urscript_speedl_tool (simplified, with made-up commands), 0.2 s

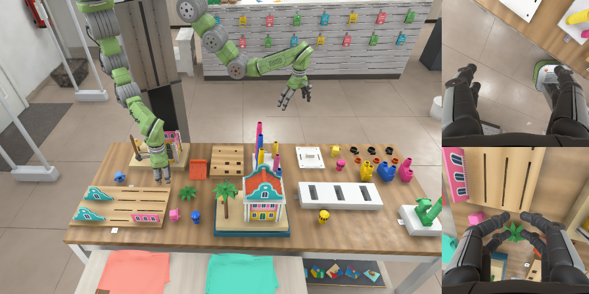R -274 878 768, 1 99 -12, -14 12 98, 16, tips 18 -16 147, 18 16 146, -18 16 146, -18 -16 147. L 327 785 1160, 0 100 0, -90 0 -44, 126, tips 18 74 147, 18 -74 147, -18 -74 147, -18 74 147. Base. Camera 986, -3 68 73, 100 4 0

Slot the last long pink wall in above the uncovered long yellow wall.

right: speedl(in_tool([0.002, 0.002, -0.001, 0.00, 0.00, 0.00]), a=5)
right: rq_move(222)
right: set_thumb([0.000, 0.000, 0.000])
right: set_index([0.000, 0.000, 0.000])
right: set_middle([0.000, 0.000, 0.000])
right: set_ring([0.000, 0.000, 0.000])
left: speedl(in_tool([-0.002, 0.001, -0.002, 0.00, 0.00, 0.00]), a=5)
left: rq_move(0)
left: set_thumb([0.000, 0.000, 0.000])
left: set_index([0.000, 0.000, 0.000])
left: set_middle([0.000, 0.000, 0.000])
left: set_ring([0.000, 0.000, 0.000])
set_base([0.003, 0.002, -0.01])
